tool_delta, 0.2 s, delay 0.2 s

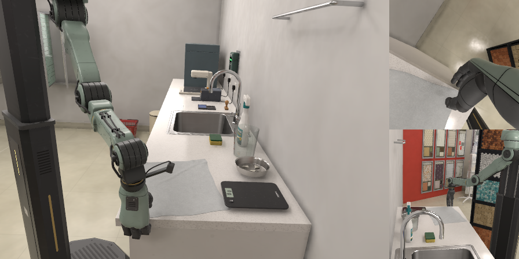R -122 530 701, 5 68 73, -5 74 -67, 44, tips 19 25 148, 27 87 150, 5 88 149, -16 88 146. Camera 543, 2 32 95, 100 -5 0

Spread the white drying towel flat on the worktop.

R499502503499500500501t500500500
